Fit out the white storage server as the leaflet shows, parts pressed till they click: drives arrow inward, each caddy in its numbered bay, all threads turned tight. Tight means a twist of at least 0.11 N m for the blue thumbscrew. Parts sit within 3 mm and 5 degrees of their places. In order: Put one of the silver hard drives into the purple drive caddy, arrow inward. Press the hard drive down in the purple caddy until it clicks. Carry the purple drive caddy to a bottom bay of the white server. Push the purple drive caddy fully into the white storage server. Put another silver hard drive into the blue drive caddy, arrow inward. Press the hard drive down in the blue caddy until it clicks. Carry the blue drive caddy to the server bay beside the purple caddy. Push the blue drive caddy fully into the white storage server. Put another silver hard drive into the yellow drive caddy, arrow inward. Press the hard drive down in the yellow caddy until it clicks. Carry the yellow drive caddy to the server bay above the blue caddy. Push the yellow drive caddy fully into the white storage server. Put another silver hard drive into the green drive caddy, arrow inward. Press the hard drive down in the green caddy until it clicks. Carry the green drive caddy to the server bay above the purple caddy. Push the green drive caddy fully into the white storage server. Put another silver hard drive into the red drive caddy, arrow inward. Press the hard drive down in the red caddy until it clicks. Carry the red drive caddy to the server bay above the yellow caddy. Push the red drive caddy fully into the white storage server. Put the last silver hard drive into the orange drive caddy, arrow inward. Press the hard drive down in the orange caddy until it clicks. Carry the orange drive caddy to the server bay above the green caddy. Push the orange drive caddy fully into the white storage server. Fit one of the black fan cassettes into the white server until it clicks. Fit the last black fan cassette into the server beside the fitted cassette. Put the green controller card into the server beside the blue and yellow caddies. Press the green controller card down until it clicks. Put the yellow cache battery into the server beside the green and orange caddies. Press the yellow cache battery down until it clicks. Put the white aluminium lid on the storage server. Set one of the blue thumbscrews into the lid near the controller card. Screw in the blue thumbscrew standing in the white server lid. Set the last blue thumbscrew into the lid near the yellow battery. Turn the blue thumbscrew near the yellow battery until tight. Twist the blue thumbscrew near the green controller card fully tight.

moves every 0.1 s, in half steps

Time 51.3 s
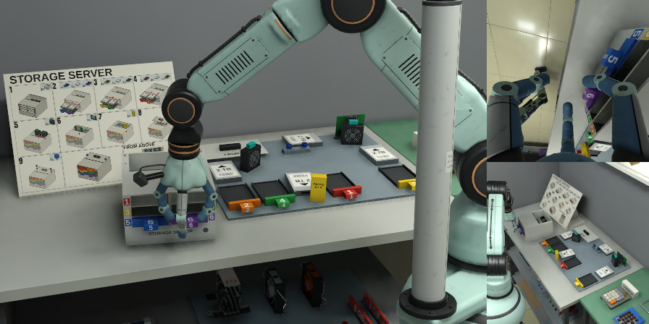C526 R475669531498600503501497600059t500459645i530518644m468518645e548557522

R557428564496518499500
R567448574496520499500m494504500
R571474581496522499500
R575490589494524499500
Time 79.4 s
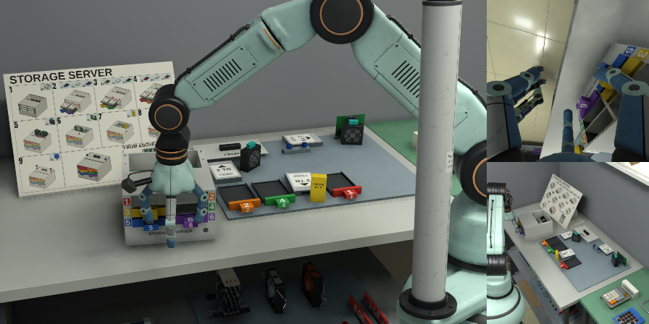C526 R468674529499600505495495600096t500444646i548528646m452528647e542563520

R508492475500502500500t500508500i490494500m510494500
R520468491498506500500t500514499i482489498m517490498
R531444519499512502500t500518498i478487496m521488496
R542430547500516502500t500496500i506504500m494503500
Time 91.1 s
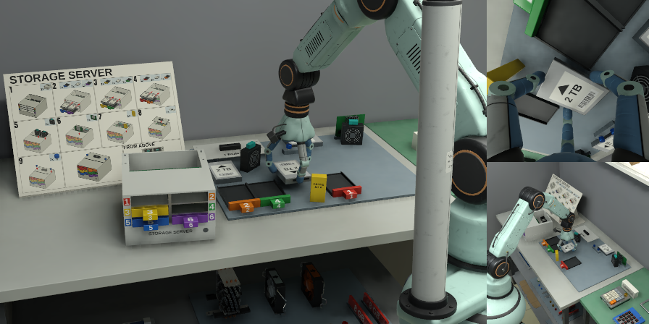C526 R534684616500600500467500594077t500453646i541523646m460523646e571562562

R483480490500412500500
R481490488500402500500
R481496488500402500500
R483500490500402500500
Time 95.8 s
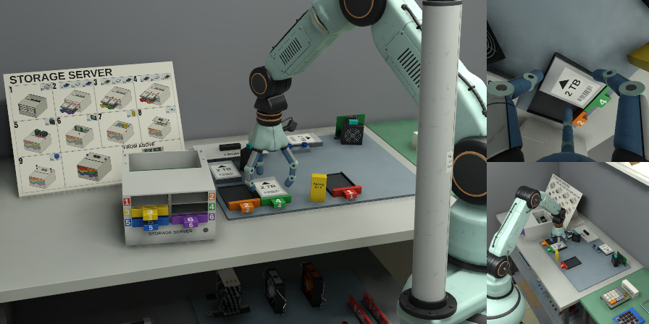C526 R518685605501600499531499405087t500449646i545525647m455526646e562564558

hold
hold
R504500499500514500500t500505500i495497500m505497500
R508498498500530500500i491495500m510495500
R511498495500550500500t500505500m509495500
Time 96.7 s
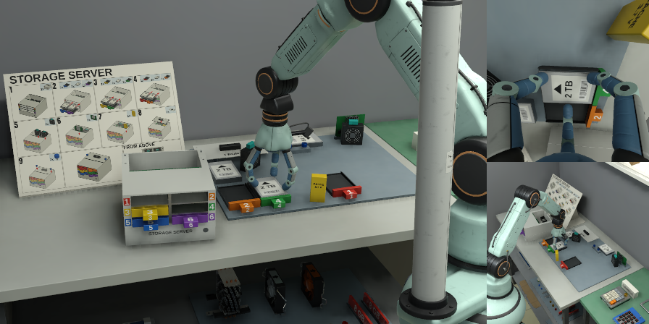C526 R521685604500600500481500402068t500457647i536521647m464521646e564562557

R502502500t500501500i499499499m501500500
R500508500t500501500i502501500
R500514500
R500518500
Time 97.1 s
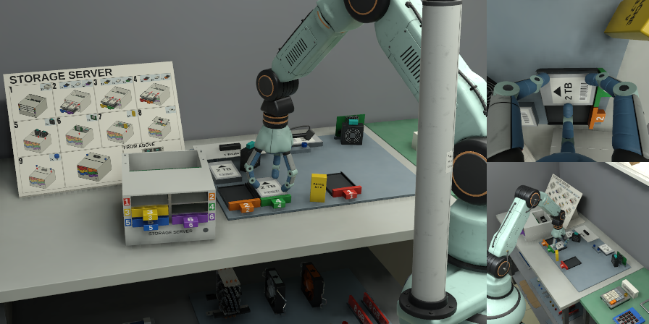C526 R521686604500600500479500402063t500459646i534520646m466520646e564562558

R500524500
R500530500m498501501
R500536500i502501502
Rt500499501m497500502
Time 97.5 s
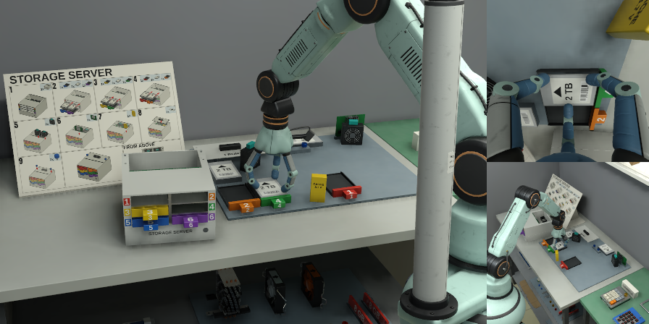C526 R521687604499600501479501402064t500460646i534520645m466521645e564563558

R500534498498500499500i503501503
R500524498
R501514498m496500502
R502514500t500499501i504502503m496501502
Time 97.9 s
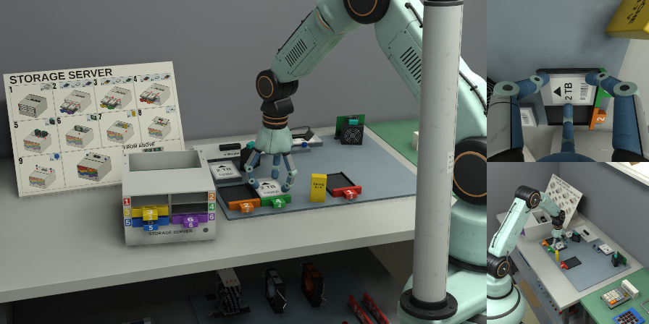C526 R521687604500600500478500402063t500459646i534519646m466520646e564563558

R502514500t500499501m495501502
Ri505503502
Rt500499501i505503502
R500512500t500494501i510506502m490504502
R500504500t500483500i520511501m481510500
R501492496500502500500t500481500i522513500m479511500
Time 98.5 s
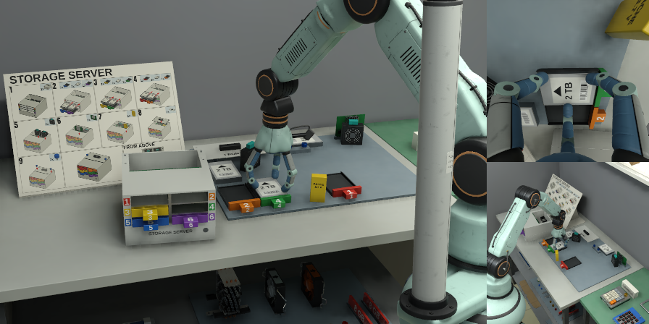C526 R521686604500600500479500402074t500453648i537522648m461522648e564563558

R503484487500516500500t500489499i521512498m483509498
R502482475500534500500t500499499i508505498m499501499
R501490463500550500500t500503499i497498499m505498499
R504500456500560498500t500503500i492495500m507497500
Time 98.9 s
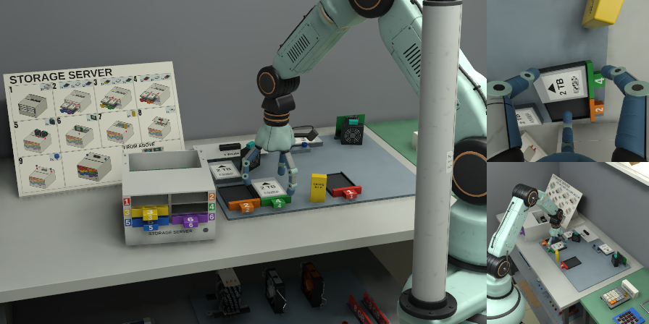C526 R521683600500600500461500408104t500443647i555532646m447530647e565559554

R504504466500550498500i493496500
R503506477500532500500
R502504489500518500500i498499500
hold
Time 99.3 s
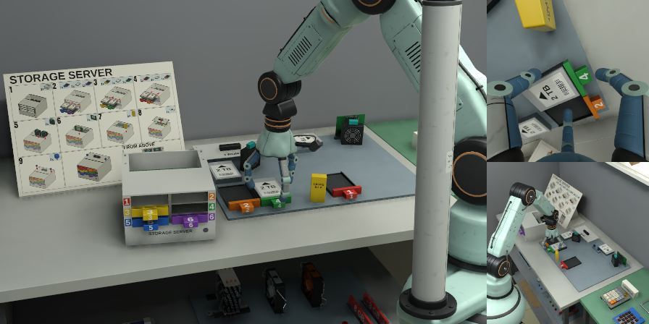C526 R522684593500600500433500426093t500445647i548528646m453527647e565557552

hold
hold
R500500500
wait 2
R500510498
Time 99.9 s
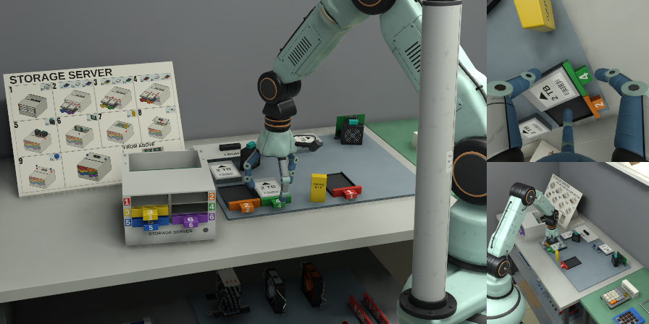C526 R522684594500600500433500426093t500446647i547527646m453527647e565557552

R498520499
R498524499
R500524498
hold
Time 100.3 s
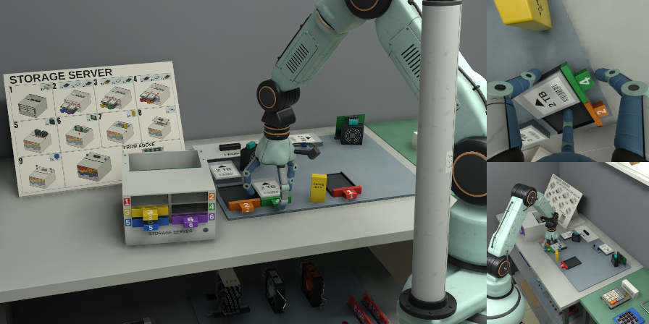C526 R522689593500600500433500426093t500446647i547527646m453527647e563560554

R500504500
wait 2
Rt500504500i495497500m504498500
hold
Ri495497500m504497500
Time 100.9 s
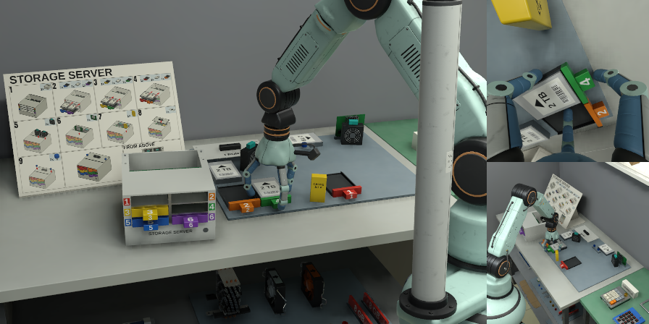C526 R522689593500600500433500426087t500448647i544525646m455526647e563560554

Rt500504500i495497500m499500500
Rt500504500i496498500
Rt500505500i500500501
Rt500505499i493496499m508495499
Rt500510498i485491497m517490498
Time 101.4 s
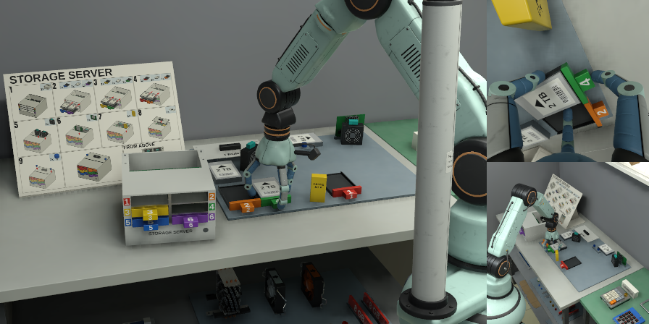C526 R522689593500600500433500426080t500452647i541524647m457525646e563560554

Rt500511499i483490497m517490498
Rt500514498i481489496m517490497
Rt500515498i482489496m517489497
Rt500516497i482489495m517487496
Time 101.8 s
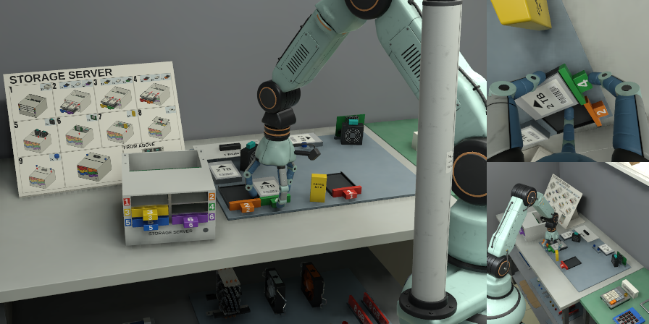C526 R522689593500600500433500426075t500453646i537522646m460526646e563560554

Rt500517497m517485496
R500500500i482488495m517484496
R500488500
R500474500
R498464490t500518497i486490496m517483496
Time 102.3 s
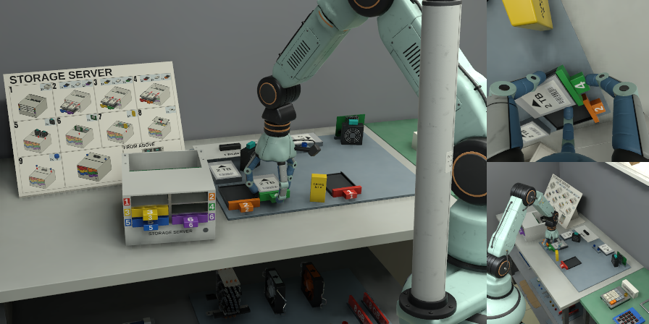C526 R522686593500600500433500426071t500453646i533520646m461524646e564558553

R493458473
R486454444500502500500
R482452418500504500500i489491497m516484495
R478450400502504500500
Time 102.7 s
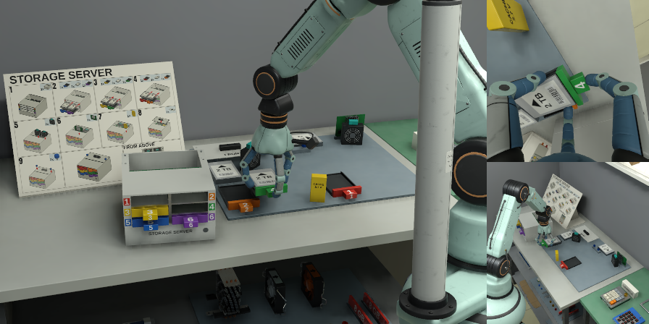C526 R518676579500600500432500427071t500453646i533520646m461523647e567551544

R472450396502504501500
R468448395500504502500
R464448396500504500500t500517497i490490497m516483495
R459448399500504500500
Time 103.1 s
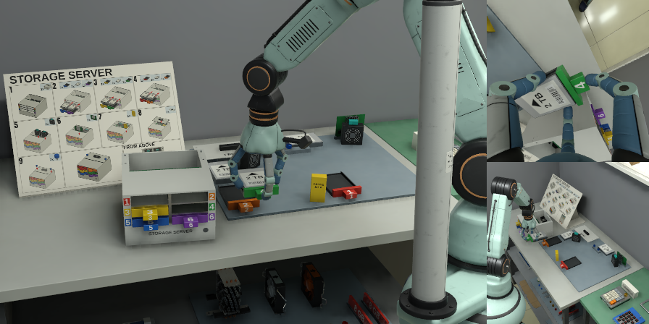C526 R511665556500600502429501429071t500453647i533519646m461523647e571544531

R453448402500504500500
R446454404500504500500i490490497m515482495
R439464404500504502500
R434488405500504502500
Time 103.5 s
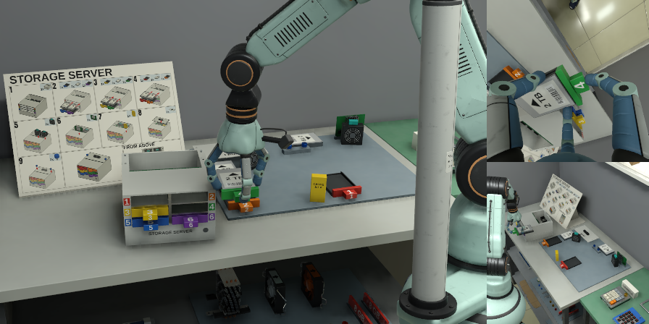C526 R499656535499600503427502432071t500453647i533519646m460522647e570542523

R433516409500504500500
R435546419500504500500
R438566431500504502500i492490497m515483495
R446564456500504502500
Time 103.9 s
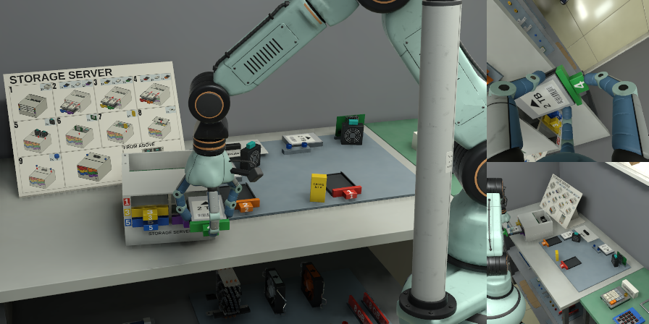C526 R485667518500600504425502434071t500452647i533517646m460522647e556549517

R455550482
R472526511
R486510528i492493498m515482495
R495500522
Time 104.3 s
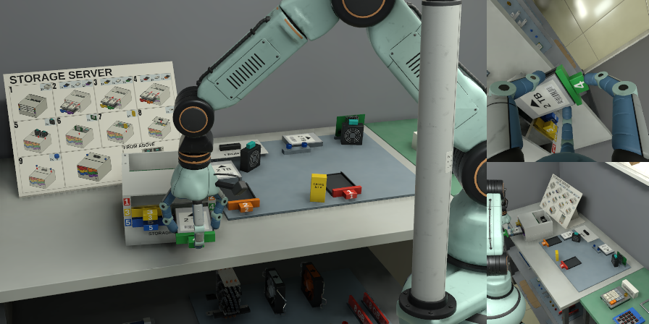C526 R480672521499600503424502435071t500452647i533517646m459521647e549555517

R500498508
hold
R500498500
hold
hold
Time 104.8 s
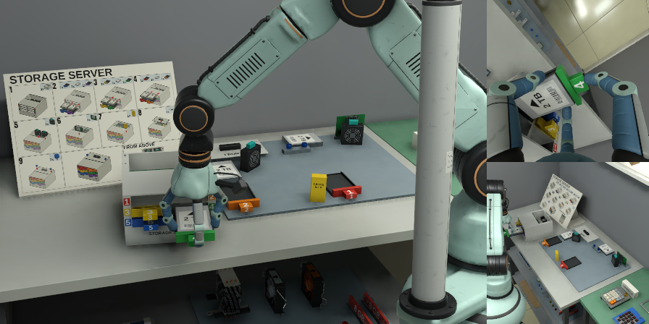C526 R479672521499600503425502434071t500452647i533517646m459521647e549555518

R500498500500496502500
R502498500500492502500
R500498508500494500500
R498498519i493493498
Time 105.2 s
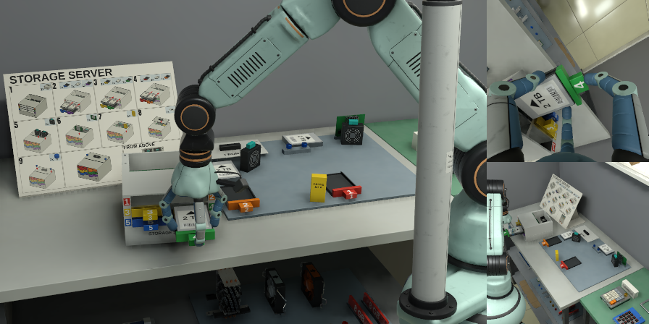C526 R479672522498600503427501432071t500452647i533517646m459521647e549555518

R496498526
R495498528
R492498533
R493500537
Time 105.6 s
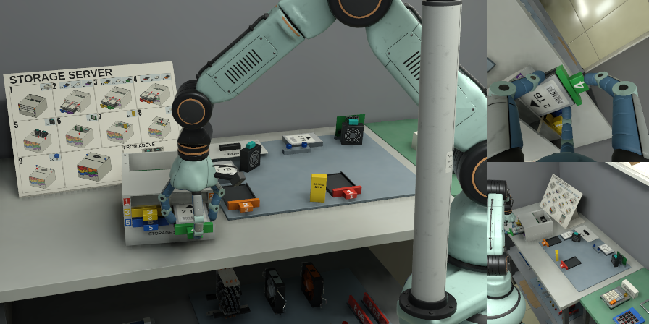C526 R478672528499600503427501432071t500452647i533517646m459521647e549556521

R494500534
R495498528i494493498
R497498515
hold
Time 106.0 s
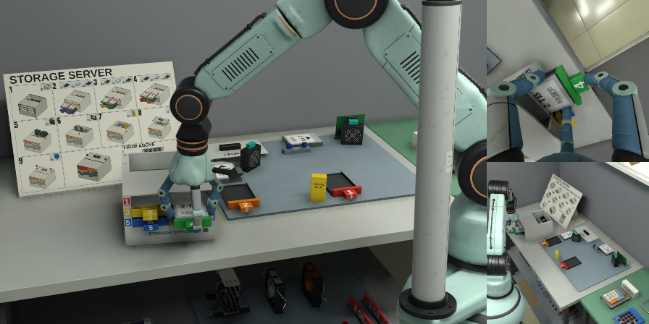C526 R477672534499600503427501432071t500452647i534517646m459521647e548557523

hold
R500500500500500500500t500514498i496495499m513489497
Rt500505500i498498500m504496500
Rt500499500i501501500m499500500
Rt500497500i502502500m497501500
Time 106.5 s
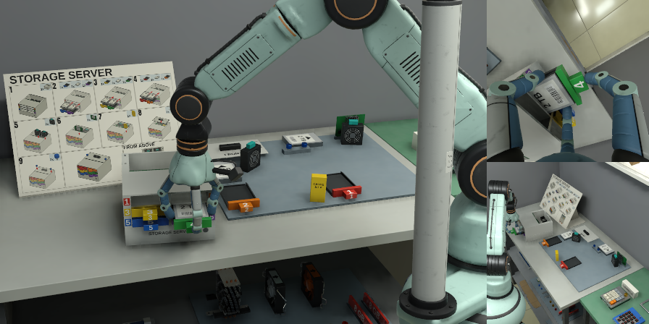C526 R477672534499600502427501432074t500451647i534517646m459522647e548557524

Rt500495500i504503500m495502500
Rt500490499i514509500m491506499
Rt500492500m494505500
Rt500498500i509507501
